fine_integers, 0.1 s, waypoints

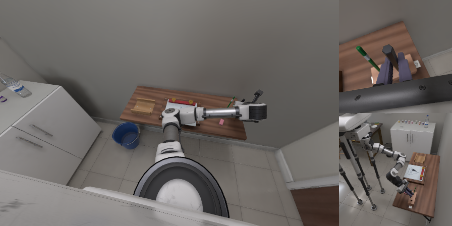R 762 -314 117, 75 -13 -64, -16 -99 0, 12. Base. Camera 244 13 626, 60 11 -79, 18 -98 0
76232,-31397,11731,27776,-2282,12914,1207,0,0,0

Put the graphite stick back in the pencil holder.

77491,-32688,10231,27807,-2183,12959,17,11,-8,1
